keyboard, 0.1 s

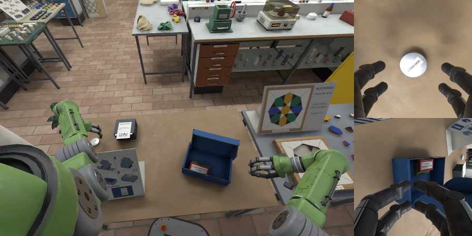R 337 675 242, -71 69 15, -66 -72 20, 3, tips 18 -9 147, 18 9 146, -18 9 146, -18 -10 146. L -502 775 464, -1 100 2, -91 0 -42, 84, tips 18 50 147, 18 -50 147, -18 -49 146, -18 50 147. Base. Camera 839, 0 79 62, 100 0 0

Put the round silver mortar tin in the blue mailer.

L> f12 x11 thumb 0 -2 0
